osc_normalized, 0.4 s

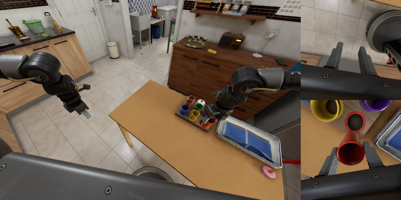R 458 -277 124, 0 0 -100, 30 -95 0, 50. L 367 403 167, 0 -1 -100, -49 -87 1, 34. Base. Camera 127 12 633, 64 10 -76, 15 -99 0

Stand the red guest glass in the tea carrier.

[0.160, -0.047, -0.006, 0.000, 0.000, -0.013, 0.20, 0.000, 0.000, 0.000, 0.000, 0.000, 0.000, 0.39, 0.000, 0.000, -0.001]
